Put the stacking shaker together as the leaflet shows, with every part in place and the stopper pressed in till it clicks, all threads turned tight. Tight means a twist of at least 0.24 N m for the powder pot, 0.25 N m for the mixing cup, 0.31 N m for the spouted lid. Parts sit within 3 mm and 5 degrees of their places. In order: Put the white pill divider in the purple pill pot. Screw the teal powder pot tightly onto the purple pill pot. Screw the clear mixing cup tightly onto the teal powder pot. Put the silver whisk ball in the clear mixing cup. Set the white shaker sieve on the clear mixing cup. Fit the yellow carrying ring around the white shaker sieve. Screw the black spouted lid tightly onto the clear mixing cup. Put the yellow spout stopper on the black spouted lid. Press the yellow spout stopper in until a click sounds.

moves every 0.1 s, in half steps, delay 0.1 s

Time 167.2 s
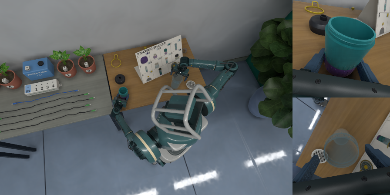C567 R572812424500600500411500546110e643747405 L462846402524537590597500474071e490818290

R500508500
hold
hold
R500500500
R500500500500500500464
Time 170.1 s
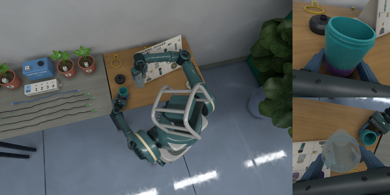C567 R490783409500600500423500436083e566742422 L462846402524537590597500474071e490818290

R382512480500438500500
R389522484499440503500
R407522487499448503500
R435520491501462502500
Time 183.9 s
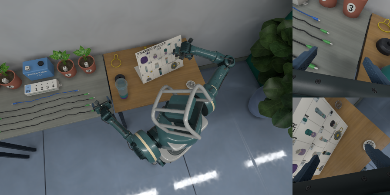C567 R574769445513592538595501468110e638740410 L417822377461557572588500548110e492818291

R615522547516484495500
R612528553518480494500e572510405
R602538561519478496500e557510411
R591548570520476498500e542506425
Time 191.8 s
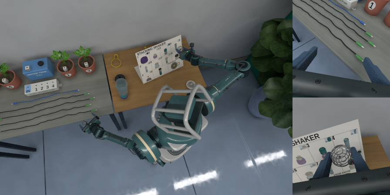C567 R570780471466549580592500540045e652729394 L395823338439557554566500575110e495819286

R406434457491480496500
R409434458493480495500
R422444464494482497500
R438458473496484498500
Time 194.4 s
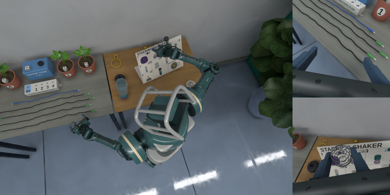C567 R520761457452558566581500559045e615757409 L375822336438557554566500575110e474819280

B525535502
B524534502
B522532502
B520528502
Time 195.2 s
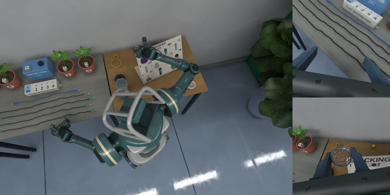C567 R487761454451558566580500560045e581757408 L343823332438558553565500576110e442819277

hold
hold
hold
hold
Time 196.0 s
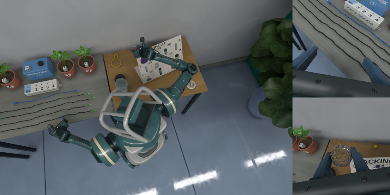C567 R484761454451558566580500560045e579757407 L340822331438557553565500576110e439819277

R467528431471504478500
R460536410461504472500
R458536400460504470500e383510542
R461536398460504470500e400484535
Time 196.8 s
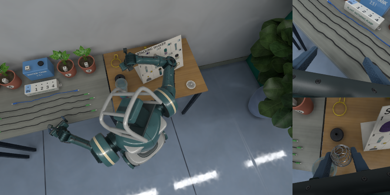C567 R469775418483595527585500553045e542757421 L340822331438557553565500576110e439819277

R465530419464514482500e439476503
R475520445474510487500e461486500
R487510470485506495500e481492499
R497504490
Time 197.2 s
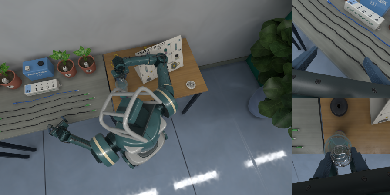C567 R462781402498600504589500546045e528751422 L340822331438557553565500576110e439819277

hold
hold
hold
hold
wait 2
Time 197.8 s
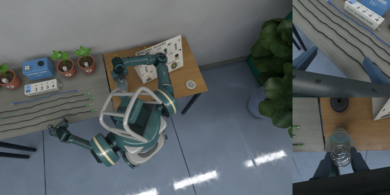C567 R461782399500600500590500545045e528751422 L340822331438557553565500576110e439819277

hold
R497510495e500496500
R495522491e497488499
R496532493e503486501
R499538498500500500500e508486502
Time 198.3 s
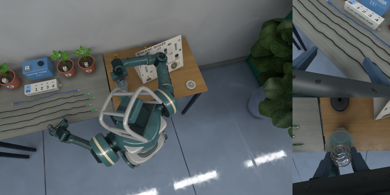C567 R460785398500600500590500545045e528750422 L340822331438557553565500576110e440819277

R500540500e507500500
R500538500e503514498
R500532500e503516498
R500524500e502510499
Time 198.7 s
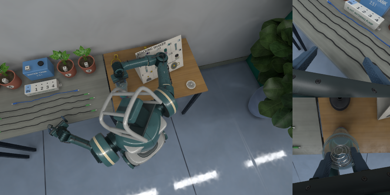C567 R460794398500600500590500544045e529750423 L340822331438557553565500576110e439819277

R500512500
R500504500
hold
hold
R500500500499500498510
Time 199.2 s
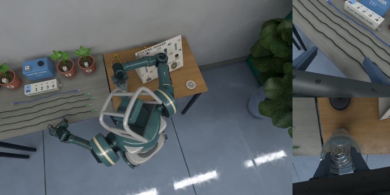C567 R460796398500600500590500545045e530751422 L340822331438557553565500576110e439819277

R500500500499500498507
hold
hold
R500498500
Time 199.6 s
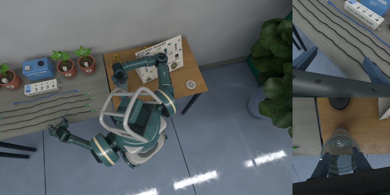C567 R460796398501600500590499544052e530751422 L340822331438557553565500576110e439819277

R500488500
R503476501
R512460505501502502500
R529446511503506501500
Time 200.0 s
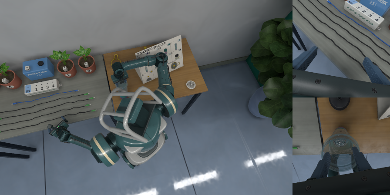C567 R460793398501600500590500545052e529750423 L340822331438557553565500576110e439819277

R567448524503516501500
R600462537504524502500
R617470543505526501500
R620474544505526501500
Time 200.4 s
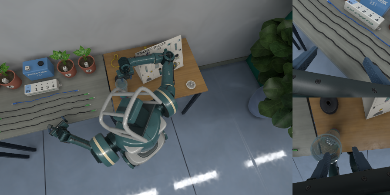C567 R473783403499600502594500535052e544746423 L340823331438557553565500576110e439819277

R621480541505526501500
R622488538507526500500
R622498535509526499500
R623508533509526499500
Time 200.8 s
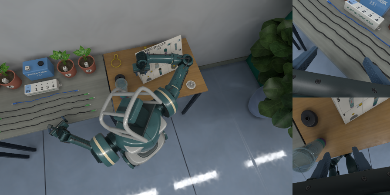C567 R499779412498600507599500516052e572743413 L340822331438557553565500576110e439819277

R625518529509524499500
R623528526511522498500
R623540521511524498500e587482375
R618548517511524498500e569486377
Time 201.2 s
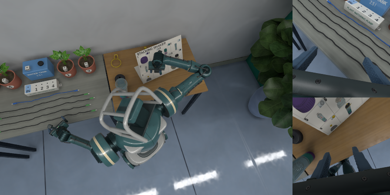C567 R526782418500599515600500498052e598739391 L340822331438557553565500576110e439819277

R615554514511524498500e552484382
R613560511511524498500e535482392
R611566508510524497500e524484405
R608570507510524497500e516486419
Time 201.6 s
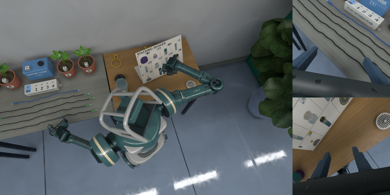C567 R552794421505597522598500480052e609736365 L340822331438557553565500576110e439819277

R606572508510526497500e507490440
R607574505510528497500e504496451
R604574504509526495500e503500468
R603576503507526496500e503508477
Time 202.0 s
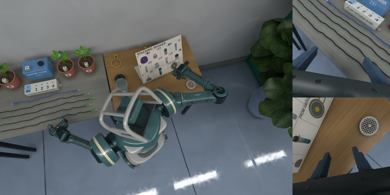C567 R575810423511596527592500461052e612734351 L340822331438557553565500576110e439819277

R603578503507528496500e503514489
R599578503507528496500e501522502
R583566503507522496500e501526502
R561548502504516495500
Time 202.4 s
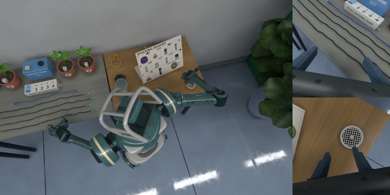C567 R598827423520594529583500444052e612737349 L340822331438557553565500576110e440819277

R534524499502510496500
hold
R500500500500500500500
hold
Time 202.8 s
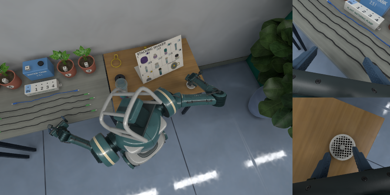C567 R606834423524593529578500437052e612739349 L340822331438557553565500576110e439820277

hold
R506516506
R510534510
R512546514e499522526
R512548514501500502500e497526527 Le502498499
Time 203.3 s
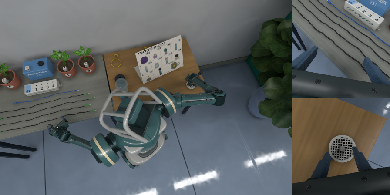C567 R607837424524593529578499437052e612741352 L340822331438557553565500576110e439820277

R509536511e497518523
R506522506e497510515
R502510503e499508503
Re500502500
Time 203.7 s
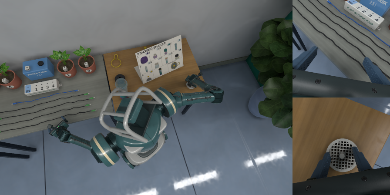C567 R609845427523593529578500437052e611745356 L340822331438557553565500576110e439819277

hold
hold
R500500500500500500460
R500500500500500500460
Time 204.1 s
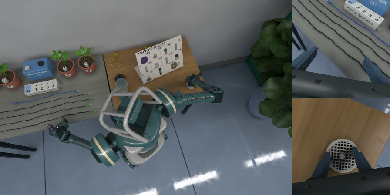C567 R609845427523593529578500437052e611745357 L340823331438557553565500576110e439819277

R500500500500500500460
R500500500500500500464
hold
hold
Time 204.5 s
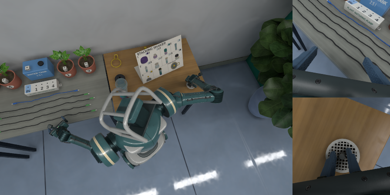C567 R609845427523593529578500437020e611745357 L340822331438557553565500576110e439819277

hold
hold
R500498500
R500490500
R496478500500498500500
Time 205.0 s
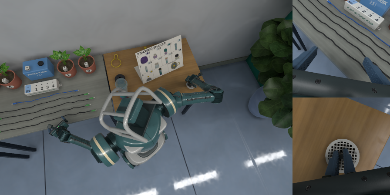C567 R609845427523593529578500437012e611745356 L340822331438557553565500576110e439819277

R474464499500488500500
R447450501500476500500e501476481
R420436502500464500500e501474481
R402426502498454501500e499470487
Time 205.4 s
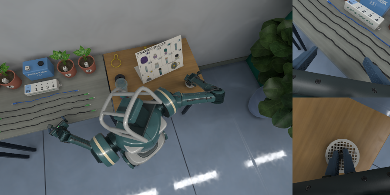C567 R604838427521593531583500445012e612741354 L340822331438557553565500576110e439819277

R394422501498450501500e499464491
R394422501500450500500e497468499
R393424499500450500500e498474504
R392424500500450500500e497484511
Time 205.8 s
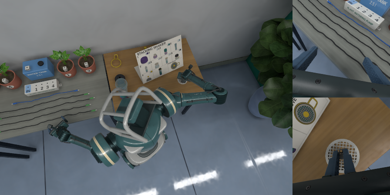C567 R585823427510593536596500473012e612734352 L340822331438557553565500576110e439819277

R393424499501450502500e496490516
R394424497499450503500e495496524
R393422495498450501500e497502534
R391424496500448500500e492510551
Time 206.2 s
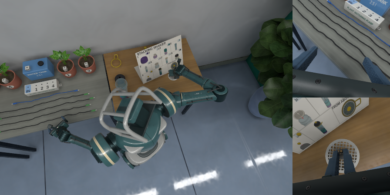C567 R558804427494593537599500515012e611731355 L340823331438557553565500576110e439819277

R393424495501448502500e491514556
R395426494501450502500e485518569
R393428490500450500500e475524588
R390432485500448500500
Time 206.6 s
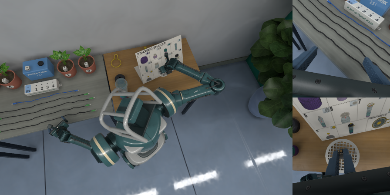C567 R538790426482593533588500547012e609734368 L340823331438558553565500576110e439820277

R384446479500446500500
R378464469498444501500
R377482463498442501500
R376494458501442502500
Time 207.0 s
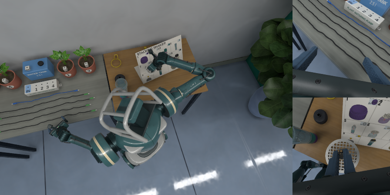C567 R510776421470593521559500581012e597739391 L340822331438557553565500576110e440819277

R376506454501444502500
R377514451501444502500
R380522449500446500500
R389526449498448501500
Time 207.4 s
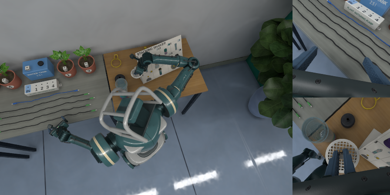C567 R486776412464593509524500597012e575744412 L340822331438557553565500576110e440819277

R408526456499456503500e407518535
R431520468501468502500
R462510483501484502500
hold
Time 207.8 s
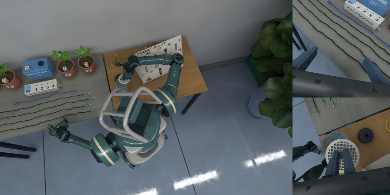C567 R464781403463593496489500599012e554749420 L340823332438558553565500576110e439820277

R502500499500500500500
hold
R500500500
R497500499
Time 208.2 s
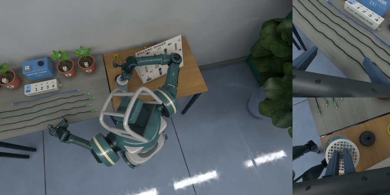C567 R461782401463593494485500599012e552749421 L340822331438557553565500576110e439819277

R493502492
R488502486
R485506486
R488510486
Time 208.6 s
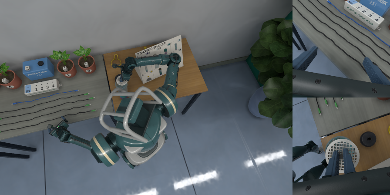C567 R460782400463593494485500599012e550749421 L340822331438557553565500576110e439819277

R492516491
R498520497
R500518500
R501516502
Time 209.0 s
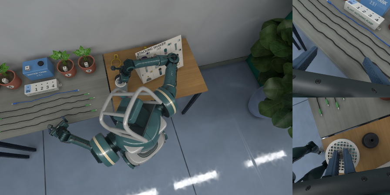C567 R458786398463593494485500599012e548751421 L340822331438557553565500576110e439819277

R500514500
R500510500
hold
R500502500
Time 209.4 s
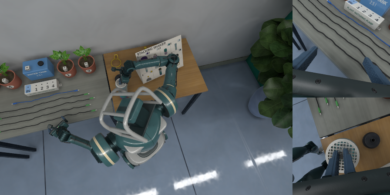C567 R458789398463593494485500599012e549752421 L340822331438557553565500576110e439819277

hold
hold
R500498500500500500540
R500496500500500500540
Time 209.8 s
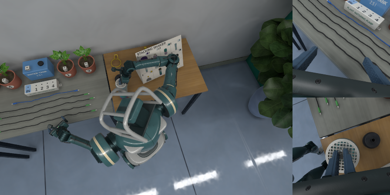C567 R458789398463593494485500599012e549752421 L340822331438557553565500576110e439819277

R500496500500500500540
R500498500500500500540
R500498500500500500540
R500496500500500500540
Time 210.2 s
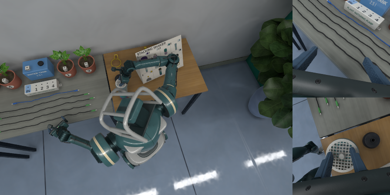C567 R458788398463593494485500599045e549752421 L340822331438557553565500576110e439819277

R500494500500500500540
R498490504500502500540
R491480517500510504540
R482472536500524507534
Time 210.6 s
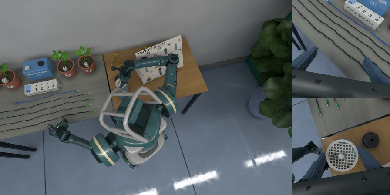C567 R458786398463593495486500599081e548752421 L340822331438557553565500576110e439819277

R465468567499546514500
R451472595502562520500
R451494611504564523500
R458520612506558522500
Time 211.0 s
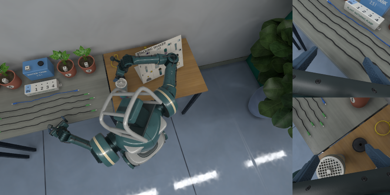C567 R451781412455589507516500599110e547750422 L340822331438557553565500576110e439819277

R472550604507544519500
R481574594510532517500e510530494
R489588589508524514500
R493592583507522512500
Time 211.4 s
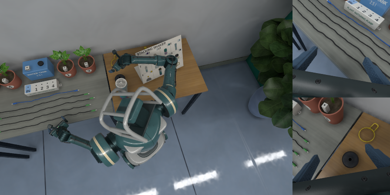C567 R444792437448580530551500586110e547756421 L340822331438557553565500576110e439819277

R493594580507524508500
R493592580506528506500
R492594581505530504500
R492592581504532502500
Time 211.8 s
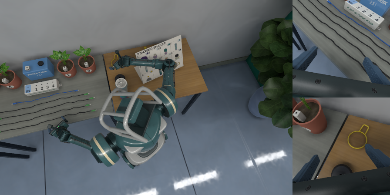C567 R443812454451576543566501575110e544764419 L340822331438557553565500576110e439819277

R492592581503534501500
R492586578503534501500
R494574566503528501500
R497554546500522500500
